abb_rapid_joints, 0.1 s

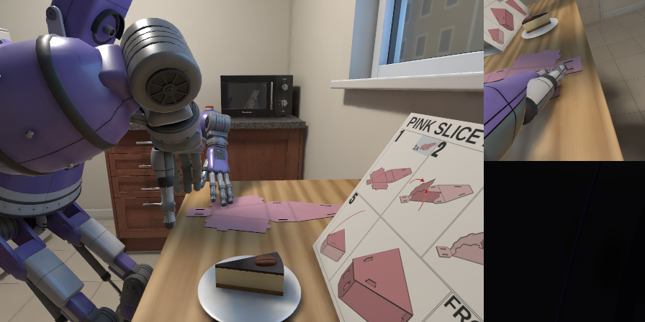R joints 96 59 -46 90 115 -101 -72, 466 -264 138, -1 3 -100, -28 96 3, 96, tips 15 -12 123, 21 106 124, 4 106 125, -13 107 122. L joints 68 54 -46 126 76 -69 2, 388 101 2, -23 -6 -97, -52 85 7, 29, tips 56 -104 75, 27 -143 97, -2 -152 103, -23 -144 99. Torso joints 335. Base. Camera 649 -629 310, -20 94 -26, 98 21 -1
T_ROB_R: MoveAbsJ [95.9,59.0,-45.8,90.5,115.1,-101.2,-71.5], vmax, fine, tool0;
T_ROB_R: g_MoveTo 96.0;
T_ROB_R: Set_thumb [15.1,-12.1,123.0];
T_ROB_R: Set_index [21.1,105.7,124.2];
T_ROB_R: Set_middle [4.0,106.4,125.3];
T_ROB_R: Set_ring [-12.5,106.7,121.6];
T_ROB_L: MoveAbsJ [67.7,53.9,-46.1,125.6,75.8,-69.5,1.8], vmax, fine, tool0;
T_ROB_L: g_MoveTo 28.9;
T_ROB_L: Set_thumb [55.7,-103.8,74.5];
T_ROB_L: Set_index [26.5,-143.3,96.9];
T_ROB_L: Set_middle [-1.6,-152.2,102.8];
T_ROB_L: Set_ring [-23.1,-143.5,98.8];
Set_torso [334.9];
Set_base [0.0,0.0,0.0];

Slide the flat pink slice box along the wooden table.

T_ROB_R: MoveAbsJ [96.0,58.9,-45.9,90.4,115.1,-101.2,-71.5], vmax, fine, tool0;
T_ROB_R: Set_thumb [14.9,-12.0,123.1];
T_ROB_R: Set_index [21.1,105.6,124.2];
T_ROB_R: Set_middle [3.9,106.3,125.3];
T_ROB_R: Set_ring [-12.6,106.7,121.6];
T_ROB_L: MoveAbsJ [67.2,54.1,-47.7,128.8,75.2,-72.6,5.6], vmax, fine, tool0;
T_ROB_L: g_MoveTo 13.6;
T_ROB_L: Set_thumb [55.8,-104.3,74.7];
T_ROB_L: Set_index [26.5,-143.3,96.8];
T_ROB_L: Set_middle [1.4,-141.2,113.8];
T_ROB_L: Set_ring [-18.1,-132.5,108.8];
Set_base [0.0,-0.1,0.0];
